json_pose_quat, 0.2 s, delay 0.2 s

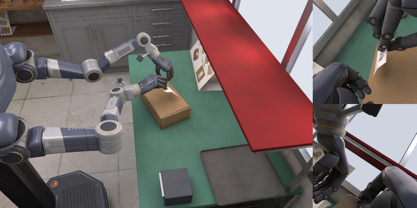R 682 78 195, 80 13 -59, 59 8 81, 0, tips 15 39 123, 21 49 125, 4 51 123, -12 46 121, -27 49 109. L 717 169 143, 0 0 -100, -76 65 0, 12, tips 15 -33 124, 21 -61 125, 4 -60 125, -13 -61 122, -28 -63 109. Base. Camera 397 -779 982, 20 67 -72, 96 -29 -1
{"right": {"position": [0.682, 0.078, 0.195], "rotation": [0.292, 0.583, 0.675, 0.345], "gripper": 0.000, "thumb": [0.015, 0.039, 0.123], "index": [0.021, 0.049, 0.125], "middle": [0.004, 0.051, 0.123], "ring": [-0.012, 0.046, 0.121], "little": [-0.027, 0.049, 0.109]}, "left": {"position": [0.717, 0.169, 0.143], "rotation": [0.002, -0.417, 0.909, -0.001], "gripper": 0.012, "thumb": [0.015, -0.033, 0.124], "index": [0.021, -0.061, 0.125], "middle": [0.004, -0.060, 0.125], "ring": [-0.013, -0.061, 0.122], "little": [-0.028, -0.063, 0.109]}, "base": [0.000, 0.000, 0.000]}

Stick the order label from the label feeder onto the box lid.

{"right": {"position": [0.686, 0.079, 0.162], "rotation": [0.289, 0.592, 0.665, 0.353], "thumb": [0.016, 0.049, 0.120], "index": [0.020, 0.041, 0.122], "middle": [0.004, 0.047, 0.121], "little": [-0.027, 0.050, 0.109]}, "left": {"position": [0.717, 0.170, 0.143], "rotation": [0.003, -0.417, 0.909, 0.000], "index": [0.021, -0.060, 0.125], "ring": [-0.013, -0.061, 0.121]}}
